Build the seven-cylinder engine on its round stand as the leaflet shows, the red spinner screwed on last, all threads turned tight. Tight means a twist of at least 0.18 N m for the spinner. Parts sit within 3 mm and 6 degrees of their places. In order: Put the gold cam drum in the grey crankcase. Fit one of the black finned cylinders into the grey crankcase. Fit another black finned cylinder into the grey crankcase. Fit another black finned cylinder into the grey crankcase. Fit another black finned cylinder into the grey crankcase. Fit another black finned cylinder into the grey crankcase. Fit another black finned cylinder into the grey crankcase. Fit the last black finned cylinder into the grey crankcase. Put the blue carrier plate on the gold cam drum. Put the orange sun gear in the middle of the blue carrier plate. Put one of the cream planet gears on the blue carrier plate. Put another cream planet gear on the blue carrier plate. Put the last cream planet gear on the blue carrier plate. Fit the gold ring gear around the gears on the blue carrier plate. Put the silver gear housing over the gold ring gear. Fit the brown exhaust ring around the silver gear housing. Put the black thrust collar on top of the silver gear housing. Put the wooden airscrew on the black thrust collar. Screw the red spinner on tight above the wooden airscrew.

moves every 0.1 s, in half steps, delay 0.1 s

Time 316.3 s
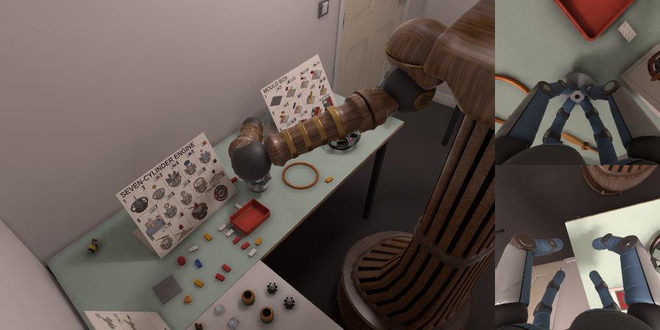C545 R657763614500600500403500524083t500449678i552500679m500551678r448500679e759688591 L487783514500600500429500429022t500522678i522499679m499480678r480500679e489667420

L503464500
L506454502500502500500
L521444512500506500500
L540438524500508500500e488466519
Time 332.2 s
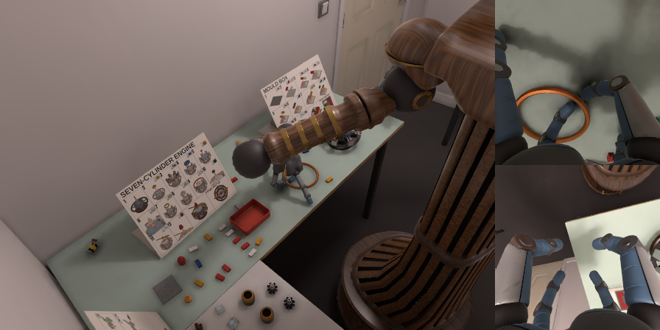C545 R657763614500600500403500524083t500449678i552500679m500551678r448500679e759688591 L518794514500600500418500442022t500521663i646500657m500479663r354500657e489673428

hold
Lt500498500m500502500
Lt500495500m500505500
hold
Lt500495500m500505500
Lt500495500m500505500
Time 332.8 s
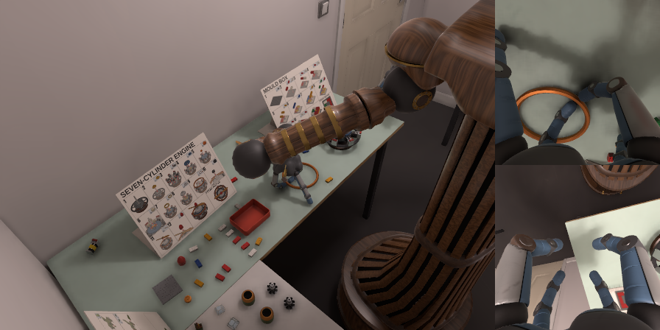C545 R657763614500600500403500524083t500449678i552500679m500551678r448500679e759688591 L518794514500600500418500442013t500516663i646500657m500483663r354500657e489673428

Lt500495500m500505500
Lt500495500m500505500
Lt500499499i499500501m500502498r501500501
Lt500497496i495500505m500507494r506500505
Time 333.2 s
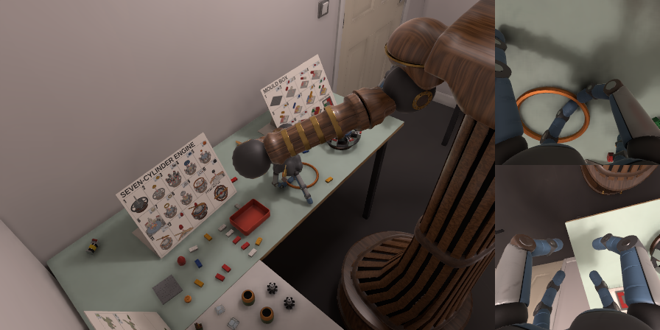C545 R657763614500600500403500524083t500449678i552500679m500551678r448500679e759688591 L518794514500600500418500442006t500512664i646500657m500487664r354500657e489673428

Lt500494493i492500506m500511490r507500506
Li492500506r508500506
Li492500506m500511493r508500506
Lt500494496i492500506m500510493r508500506
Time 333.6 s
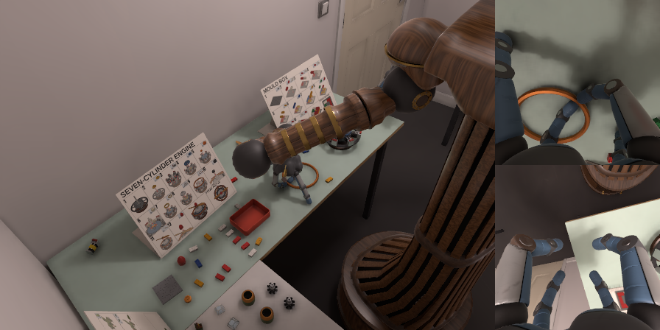C545 R657763614500600500403500524083t500449678i552500679m500551678r448500679e759688591 L518795514500600500418500442004t500512661i639500663m500488661r361500663e489673428

Li492500506r508500506
Li492500506r508500505
Li492500505r508500505
L501496498i492500505r508500505
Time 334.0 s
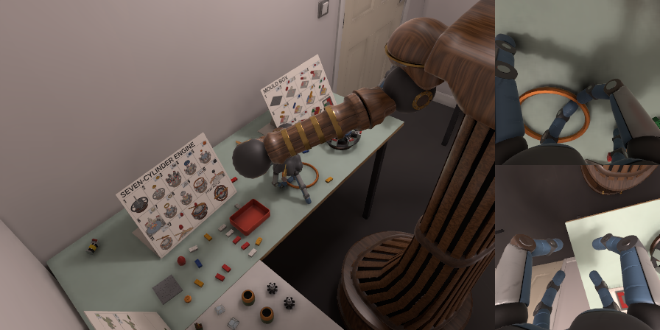C545 R657763614500600500403500524083t500449678i552500679m500551678r448500679e759688591 L518794514500600500418500442004t500512662i636500665m500488662r365500666e488673428

L501488498i492500505r508500505
L501484498i492500505r508500505
L501478498i492500505r508500505
L501464498i492500505r509500505
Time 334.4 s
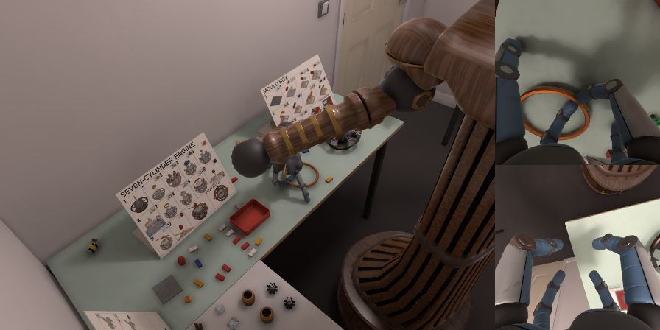C545 R657763614500600500403500524083t500449678i552500679m500551678r448500679e759688591 L518792514500600500418500442004t500512662i628500671m500488662r374500672e488672428

L501450498i491500505r509500504
L503434500
L506420505501500498500
L520408520504500495500t500494496i496500501m500510493r502500501
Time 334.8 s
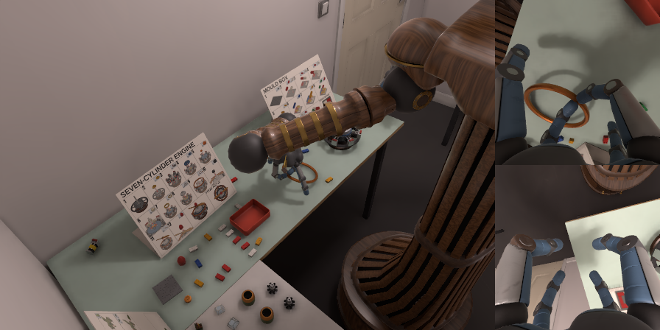C545 R657763614500600500403500524083t500449678i552500679m500551678r448500679e759688591 L518779514499600501418500442004t500511662i619500676m500488662r383500676e487665426

L537406537503500492500
L554418555506502489500e488474544
L567432567507502488500
L576446575508504486500
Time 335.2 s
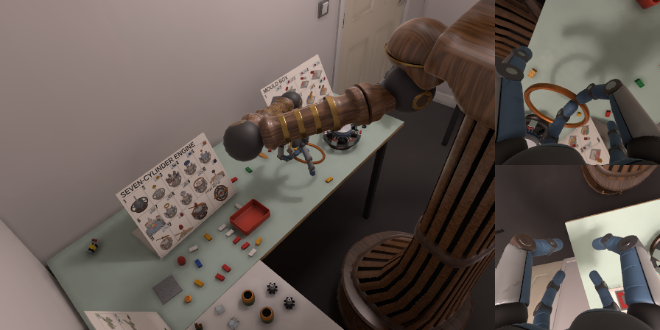C545 R657763614500600500403500524083t500449678i552500679m500551678r448500679e759688591 L528760524505600505418507443003t500511662i615500677m500488662r385500677e484657429

L579456577508504486500
L581464579510502485500
L579468580511502486500e502524575
L581472581511502486500e505524581
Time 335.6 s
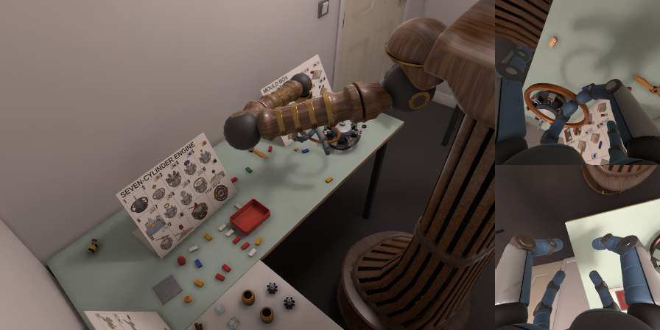C545 R657763614500600500403500524083t500449678i552500679m500551678r448500679e759688591 L545751542516598510418519445003t500511662i615500677m500488662r385500677e483660444

L581474581510502487500
L581482581509502489500
L579496577509502489500
L563526559507502491500e523542564
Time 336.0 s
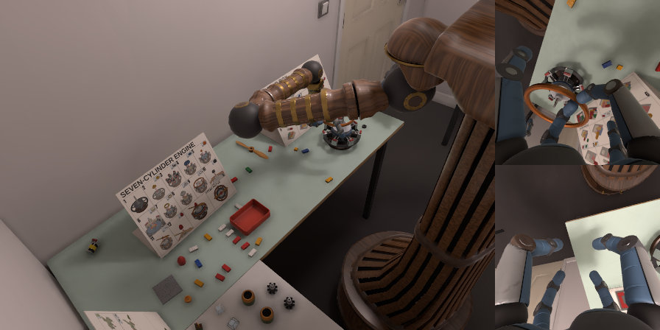C545 R657763614500600500403500524083t500449678i552500679m500551678r448500679e759688591 L563747560524596516419529448003t500511662i615500677m500488661r385500677e486666463

L540554539505502494500
L519570518
L503572502
L498560496
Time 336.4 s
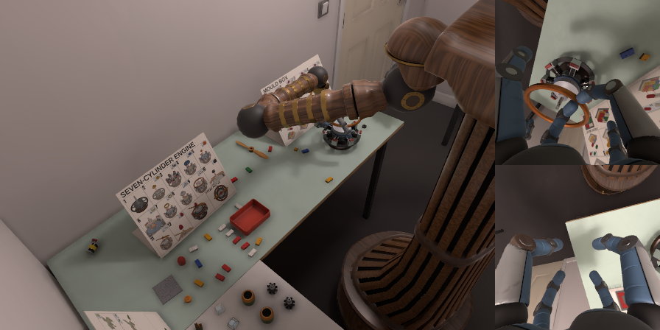C545 R657763615500600500403500524083t500449678i552500679m500551678r448500679e759688590 L572759569528594517420533450003t500511662i615500677m500488662r385500677e490675473

L499548494503498500500
L500532497
L500520497e503506502
L498510499
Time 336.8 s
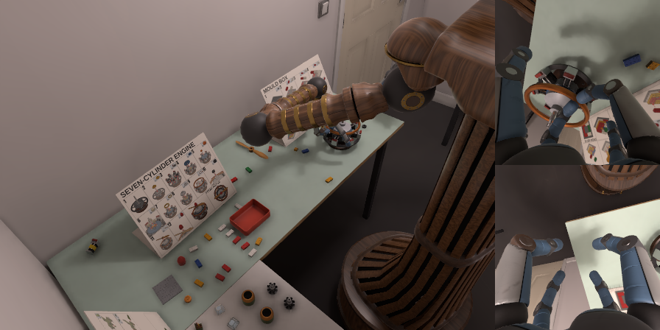C545 R657763614500600500403500524083t500449678i552500679m500551678r448500679e759688590 L571768568528594518421534449003t500511662i615500677m500488662r385500677e493682472

L500506497
hold
hold
hold
hold
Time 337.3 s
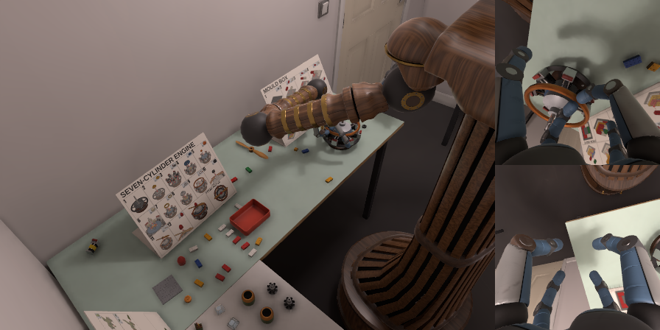C545 R657763614500600500403500524083t500449678i552500679m500551678r448500679e759688590 L571770568528594518421533449003t500511662i615500677m500488662r385500677e493682472

Lt500493495m500509494
L498498496
hold
hold
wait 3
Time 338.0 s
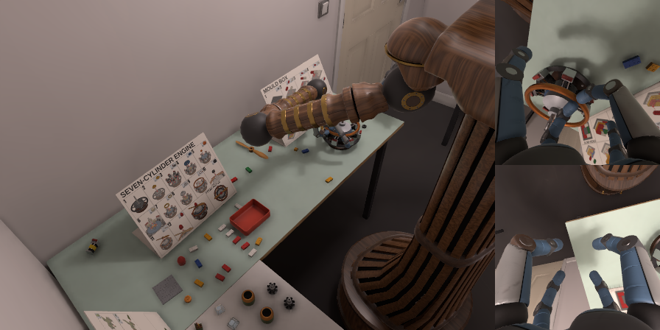C545 R657763614500600500403500524083t500449678i552500679m500551678r448500679e759688590 L571770568528594518421533449003t500511662i615500677m500488662r385500677e493682472

hold
L503504500501500498500
L503510500501500496500
L501516498
L501516498
L501516498
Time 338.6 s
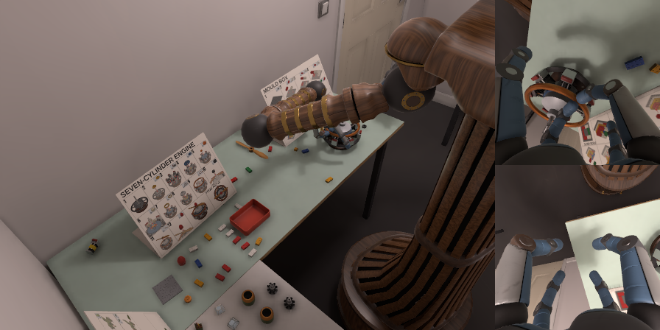C545 R657763614500600500403500524083t500449678i552500679m500551678r448500679e759688590 L571772568530594518421535449003t500511662i615500677m500488662r385500677e493684471

L501516498
L500512497
L500508497
hold
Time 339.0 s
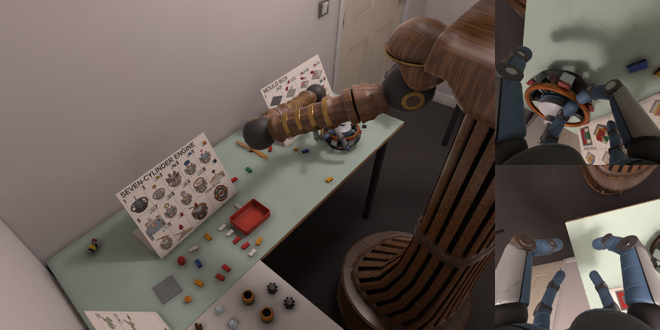C545 R657763614500600500403500524083t500449678i552500679m500551678r448500679e759688590 L572776568530594518421535449003t500511662i615500677m500488662r385500677e494686471

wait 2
Lt500497497m500505497
Lt500501500m500501500
Lm500499500
L500500497t500502500m500498500
Lt500502500m500497500
Lt500503500i502500499m500497500r498500499
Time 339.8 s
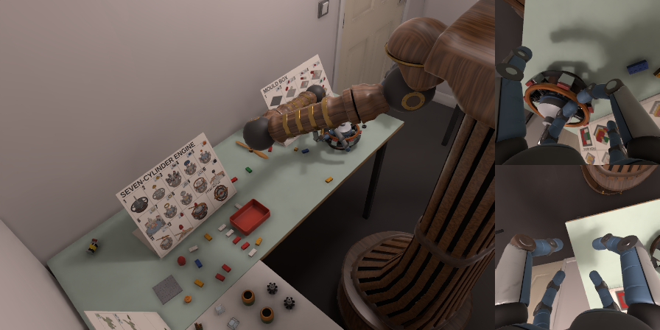C545 R657763614500600500403500524083t500449678i552500679m500551678r448500679e759688590 L572776568530594519421535449007t500513662i615500677m500487662r385500677e494686471

Lt500503500m500497500
hold
Lm500498500
Lm500498500
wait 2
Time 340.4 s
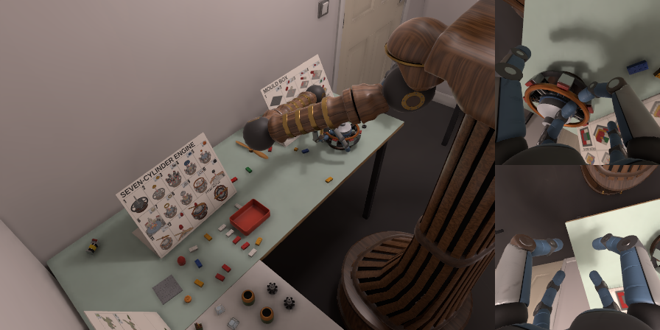C545 R657763614500600500403500524083t500449678i552500679m500551678r448500679e759688590 L572776568530594519421535449013t500516662i617500676m500483661r383500676e494686471

Lm500499501
R506498505500502500500 L501490498t500507500i512500494m500491501r487500493
R516496515500506500500 L501474498t500509501i520500489m500487502r483500491
R521494524500508500500 L501454498m500491501r478500487
R525494530500510500500 L500436500500502500500i517500488m500497501r483500488
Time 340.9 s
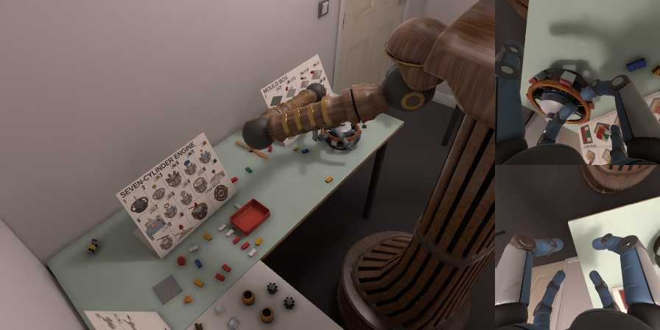C545 R659762617500600500404500527083t500449678i552500679m500551678r448500679e760687590 L572773568530594519421535449029t500523663i631500669m500475663r371500670e494685471

R523498526500510500500e507492501 L511422506498506503500i511500491m500501500r488500491e488452531
R514502514500506500500 L531412519498510506500t500501500i508500493r493500494e495442565
R509502507 L554418535495514509500i505500496
R505502504501502498500 L576436552494518511500r499500499
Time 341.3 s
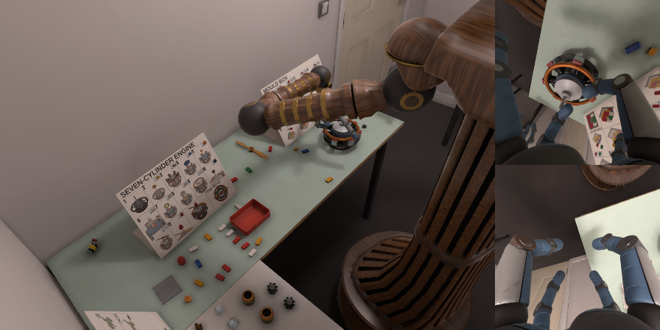C545 R663762622500600500405500532083t500449678i552500679m500551678r448500679e762686589 L576755571527595516418532453032t500525663i644500659m500474663r355500659e492676477

L591458562493520512500r497500497
L596478563493520515500e571468650
L596494563496520515500e583472641
L597508564496522515500e596482631
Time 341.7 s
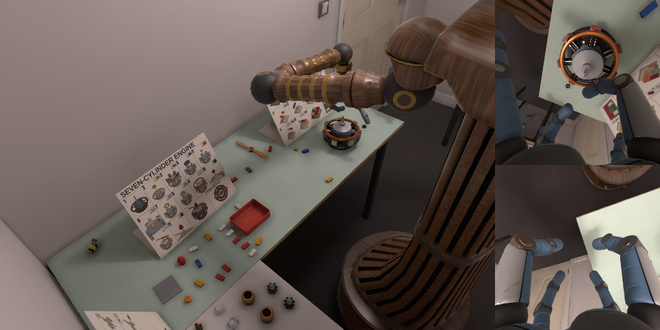C545 R664763623500600500406500533083t500449678i552500679m500551678r448500679e762686589 L595748585519598507409520465032t500526663i646500657m500474663r356500660e502667507

L593526560496522515500e605498616
L585550554498520516500e609510598
L569570544499520514500e602524575
R500498497 L549582531501518511500e585532551
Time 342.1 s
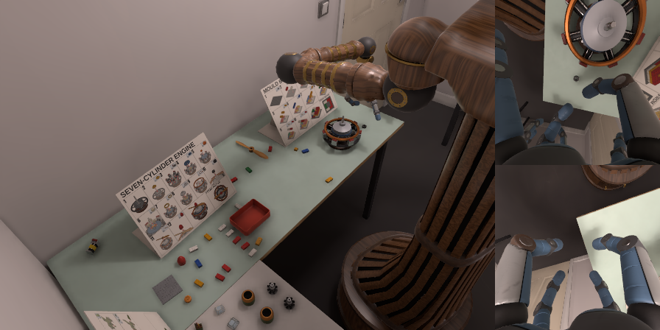C545 R664763622500600500406500533083t500449678i552500679m500551678r448500679e762686589 L615756598508600501402508480032t500526663i646500657m500474663r356500660e525666533

L529584518503512510500e565536531
L514580508502510507500e548534517
L508568503503508505500
L501556498502504504500
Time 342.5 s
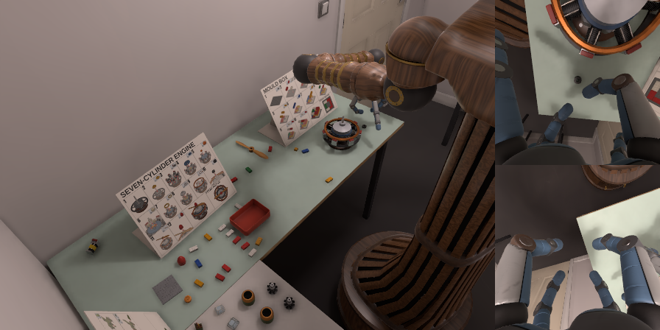C545 R664763622500600500406500533083t500449678i552500679m500551678r448500679e762686589 L621774603501600499401501490032t500526663i646500657m500474663r356500660e540672541

L498542499502502501500
L497528498
L498516496
L497508498502500501500
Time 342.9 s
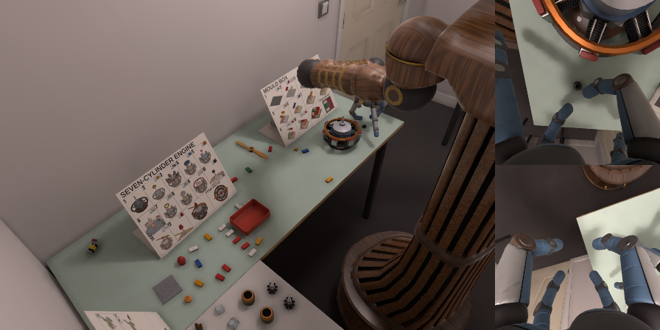C545 R664763622500600500406500533083t500449678i552500679m500551678r448500679e762686589 L622783603500600500400500492032t500526663i646500657m500474663r356500660e544678541

hold
L500500497
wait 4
R498498496
R497496495
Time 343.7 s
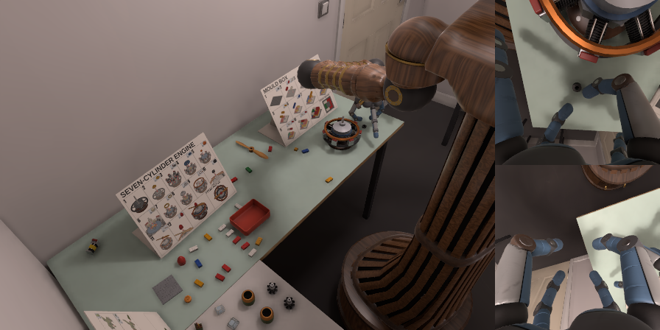C545 R664763622500600500406500533083t500449678i552500679m500551678r448500679e762686589 L622783603500600500400500492032t500526663i646500657m500474663r356500660e545678541

hold
hold
hold
L499508494
L499520494
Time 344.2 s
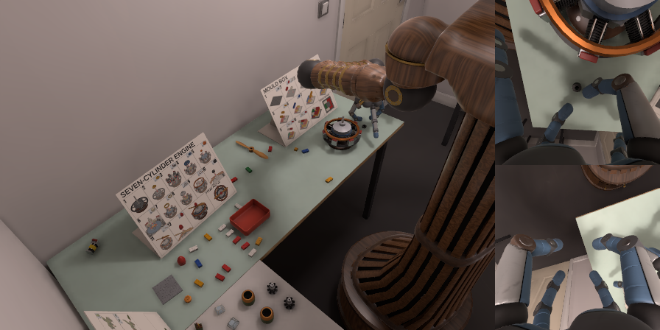C545 R664762622500600500406500533083t500449678i552500679m500551678r448500679e762686589 L622783603500600500400500492032t500526663i646500657m500474663r356500660e545678541

L499530494e510514500
L499534494e512512501
L500530497e511516499
L500524497e511518496
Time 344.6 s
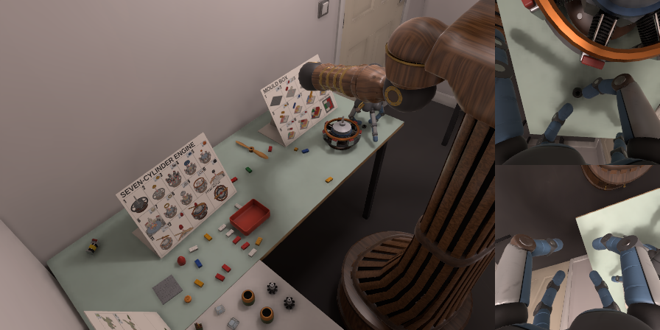C545 R664763622500600500406500533083t500449678i552500679m500551678r448500679e762686589 L622789602500600500400500492032t500526663i646500657m500474663r356500660e546681541

L500516497e510514497
L498510499e507506501
L500506497
L500502497
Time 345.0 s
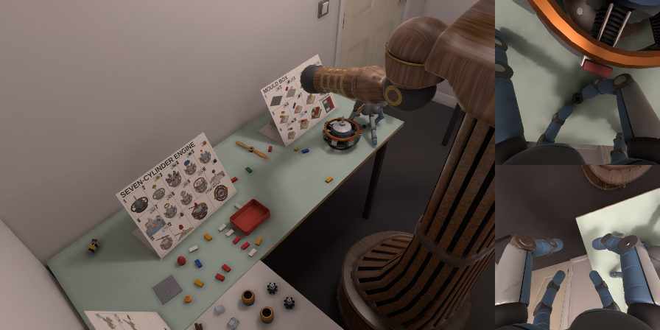C545 R664762622500600500406500533083t500449678i552500679m500551678r448500679e762686589 L621794602500600500400500492032t500526663i646500657m500474663r356500660e547683540

hold
hold
Lt500497500m500503500r498500498
Lt500495500m500505500
Lt500495500m500505500
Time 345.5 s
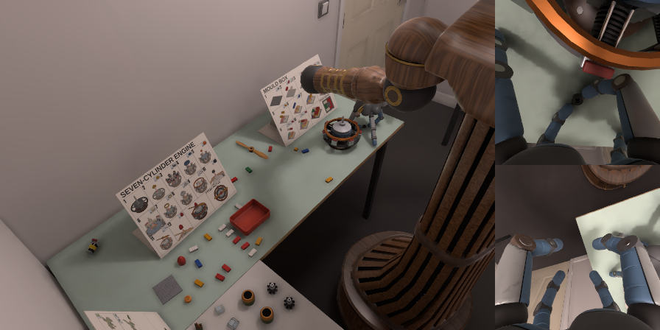C545 R664762622500600500406500533083t500449678i552500679m500551678r448500679e762686589 L621794602500600500400500492030t500524663i646500657m500475663r357500660e547683540

Lt500495500m500505500r497500497
Lt500495500m500505500
Lt500495500m500505500
Lt500499499m500501499
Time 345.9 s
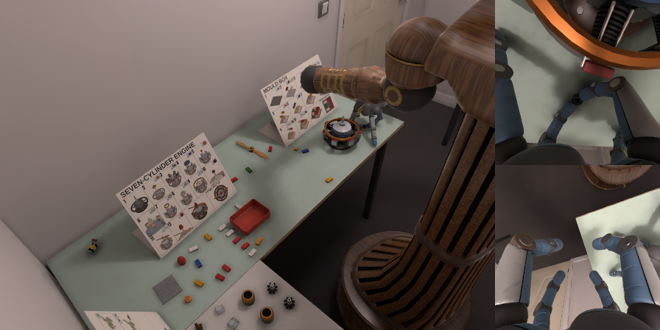C545 R664762622500600500406500533083t500449678i552500679m500551678r448500679e762686589 L622794602500600500400500492018t500518663i646500657m500480663r358500661e547683540

Lt500498498i498500502m500504497r497500497
Lt500496496i493500506m500507494r501500501
Lt500495496m500508494r505500504
Li492500506r508500506
Li492500506m500507496r508500506
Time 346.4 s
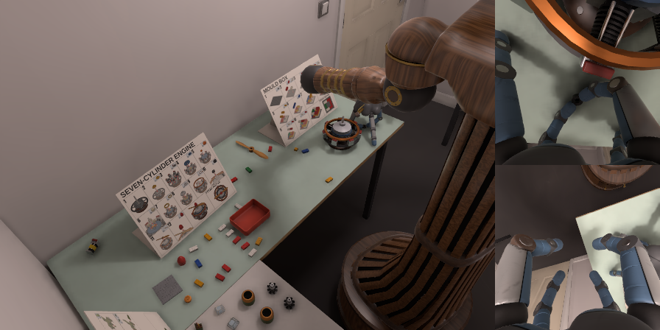C545 R664763622500600500406500533083t500449678i552500679m500551678r448500679e762686589 L621794602500600500400500492016t500518662i641500662m500482662r360500663e547683540

Li492500506r508500506
Li492500506r508500506
Li492500505
L500500497i492500505r506500504
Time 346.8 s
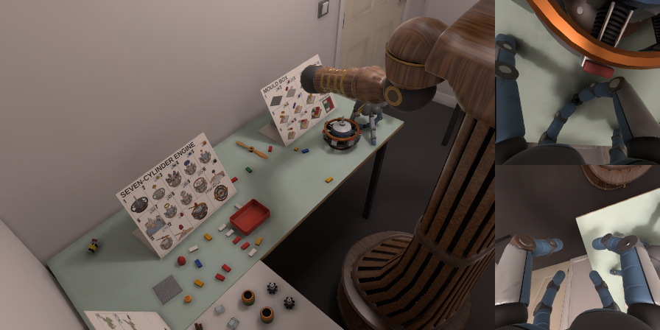C545 R664762622500600500406500533083t500449678i552500679m500551678r448500679e762686589 L622794602500600500400500492016t500517662i636500666m500482662r365500667e547683540

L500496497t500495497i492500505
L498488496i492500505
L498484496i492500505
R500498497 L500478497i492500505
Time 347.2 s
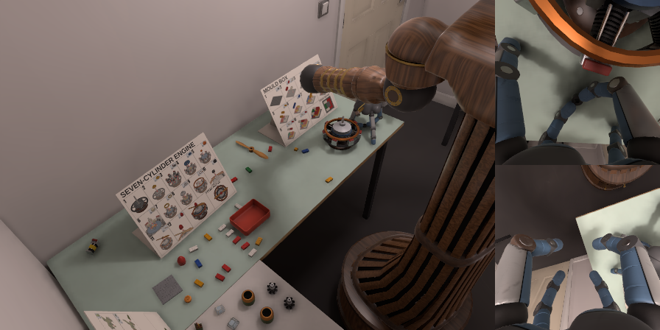C545 R664763622500600500406500533083t500449678i552500679m500551678r448500679e762686589 L622793602500600500400500492016t500517662i629500670m500482662r372500671e547683540

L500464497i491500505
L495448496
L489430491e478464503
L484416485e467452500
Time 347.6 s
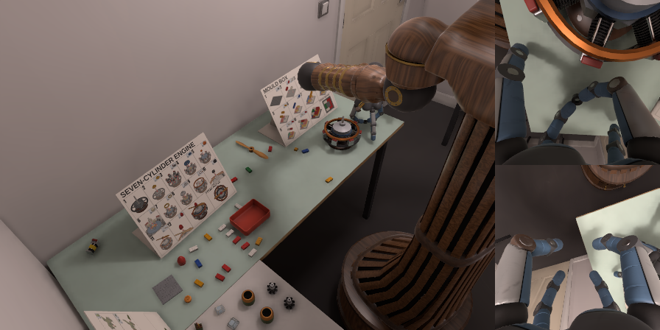C545 R664763622500600500406500533083t500449678i552500679m500551678r448500679e762686589 L621783602500600500400500492016t500517662i619500676m500482662r375500673e542677541

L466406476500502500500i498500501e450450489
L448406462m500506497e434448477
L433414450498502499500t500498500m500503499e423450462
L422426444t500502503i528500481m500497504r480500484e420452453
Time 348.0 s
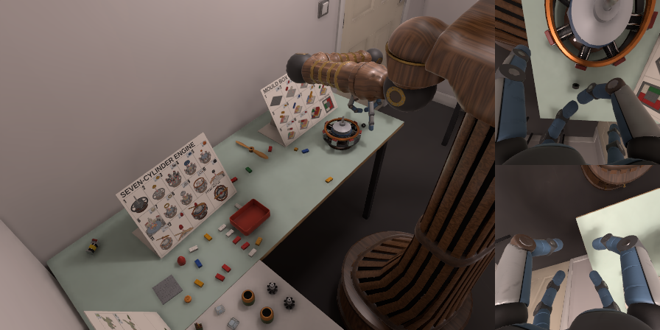C545 R664763622500600500406500533083t500449678i552500679m500551678r448500679e762686589 L614766597500600501400500492005t500513659i618500677m500488658r375500673e532668537

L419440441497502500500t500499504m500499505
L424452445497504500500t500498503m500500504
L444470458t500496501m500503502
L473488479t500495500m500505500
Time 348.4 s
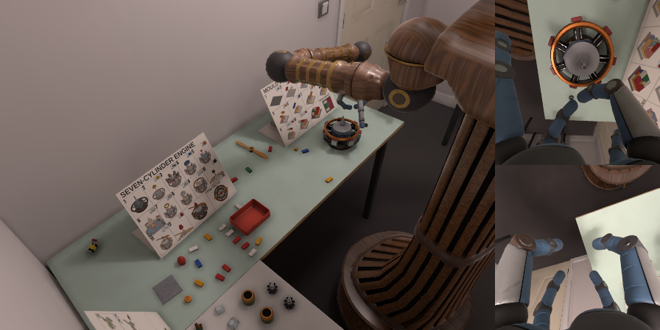C545 R663763622500600500406500533083t500449678i552500679m500551678r448500679e762686589 L597752585500600502400500495005t500512663i643500660m500487663r362500664e514659525

Lt500495500m500505500
Lt500499499m500502499
L503502500500500500500m500501498r495500496
L509508505t500506499m500496498
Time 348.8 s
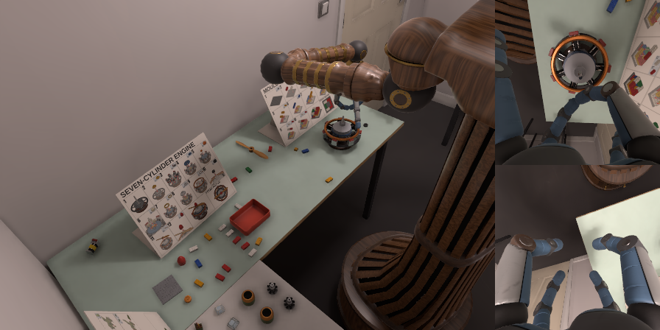C545 R664763622500600500406500533083t500449678i552500679m500551678r448500679e762686589 L594751583500600501400500495000t500508664i645500658m500491664r360500663e512658523

L521520512t500512501m500488500r495500496
L534532522t500516501m500484501r496500496
L547542531500498500500t500512500
L558552540e563534547
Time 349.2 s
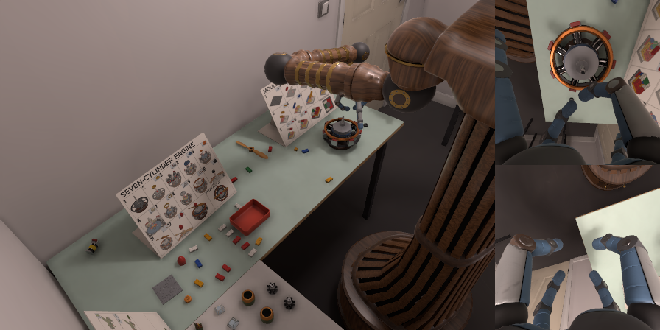C545 R663762622500600500406500533083t500449678i552500679m500551678r448500679e762686589 L599755586501600500400501495018t500519664i645500658m500482662r356500659e516662526

L562558544502498501500e571536548
L562558544502496501500e572536544
L557556537e570536537
L547552531e560534527
